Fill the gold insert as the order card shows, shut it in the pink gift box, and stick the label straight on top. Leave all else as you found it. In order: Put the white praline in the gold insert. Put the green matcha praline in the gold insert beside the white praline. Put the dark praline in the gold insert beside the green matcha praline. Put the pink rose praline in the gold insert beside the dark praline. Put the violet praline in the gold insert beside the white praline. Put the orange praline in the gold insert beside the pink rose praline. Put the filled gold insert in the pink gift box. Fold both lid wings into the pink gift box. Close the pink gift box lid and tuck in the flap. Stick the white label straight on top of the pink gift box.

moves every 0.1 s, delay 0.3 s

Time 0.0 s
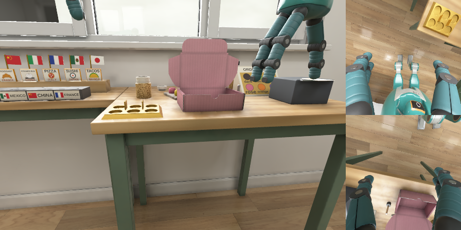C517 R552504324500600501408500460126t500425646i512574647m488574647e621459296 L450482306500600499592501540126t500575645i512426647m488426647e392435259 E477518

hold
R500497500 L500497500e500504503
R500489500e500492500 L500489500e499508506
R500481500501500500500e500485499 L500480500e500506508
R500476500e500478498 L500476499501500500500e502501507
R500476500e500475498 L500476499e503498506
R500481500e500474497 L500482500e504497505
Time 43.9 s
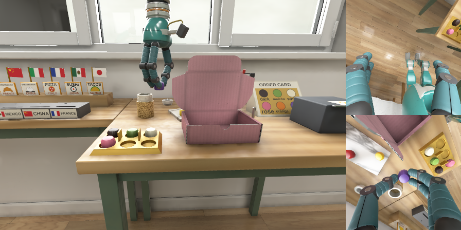C517 R488512356500600501449501414020t500481645i512518647m488518647e558455329 L419482283500600499592500539126t500575645i512426647m488426647e372443227 E477518

R502519450
R503514461
R503509474
R502505486
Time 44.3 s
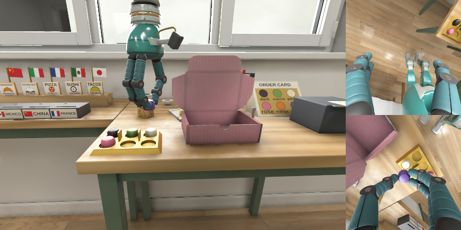C517 R485520334500600501449501414020t500481645i512518647m488518647e560457330 L419482283500600499592500539126t500575645i512426647m488426647e372443227 E477518

R501502494
hold
hold
hold
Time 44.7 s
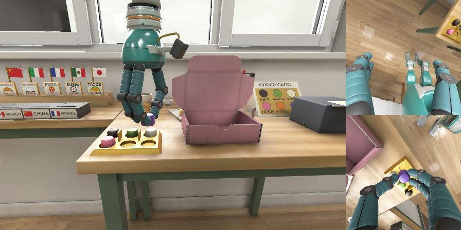C517 R487524324499600501449500414020t500481645i512518647m488518647e562459330 L419482283500600499592500539126t500575645i512426647m488426647e372443227 E477518

R499507500
R499514499
R499520499
R499521499e497509501
R499519500e497507501
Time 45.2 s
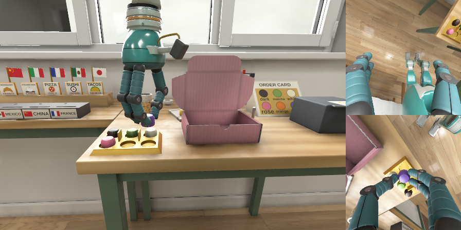C517 R487525324499600500449500414020t500481645i512518647m488518647e562459330 L419482283500600499592500539126t500575645i512426647m488426647e372443227 E477518

R500515500t500503499i500497499m500498499e497505500
R501508500500500499500t500501500i500499500m500499500e499503500
R500503501t500499500i500501500m500501500
R500502500t500498500i500502500m500502500
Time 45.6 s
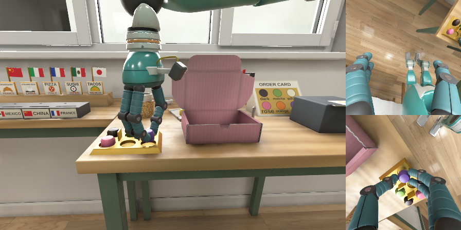C517 R486533324500600500449500414020t500481645i512518647m488518647e561463330 L419482283500600499592500539126t500575645i512426647m488426647e372443227 E477518

Rt500497500i500503500m500503500
hold
Rt500498500i500502500m500502500
hold
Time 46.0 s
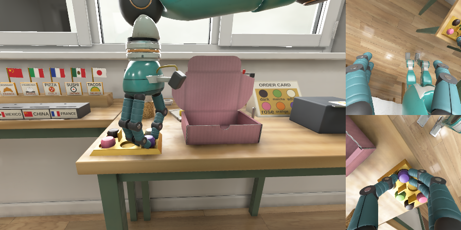C517 R486535324500600500449500414022t500480645i512519647m488519647e560464330 L419482283500600499592500539126t500575645i512426647m488426647e372443227 E477518

hold
hold
R500489501
R499478504t500497500i500504500m500503500
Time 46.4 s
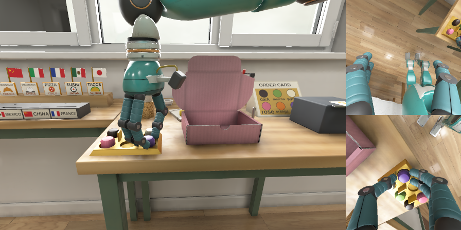C517 R486535324500600500449500414027t500477645i512521647m488522646e560464330 L419482283500600499592500539126t500575645i512426647m488426647e372443227 E477518

R498471519
R497470535i500503500m500502500
R497471545500500501500
R500475547
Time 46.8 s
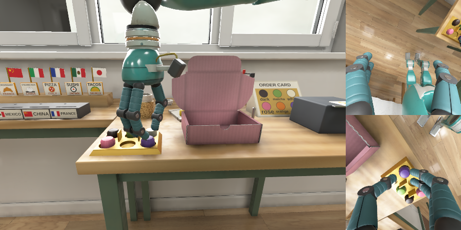C517 R486529325500600500449500414030t500476645i512523647m488523647e560462330 L419482283500600499592500539126t500575645i512426647m488426647e372443227 E477518

R505477549e496489499
R509479550
R516482548
R522487546
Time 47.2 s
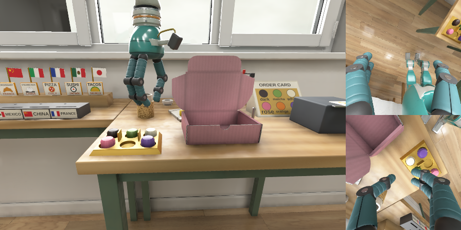C517 R485518344500600500449500414033t500474645i512525647m488524647e560458330 L419482283500600499592500539126t500575645i512426647m488426647e372443227 E477518

R531494543
R539502537
R545509530e522502498
R548513524
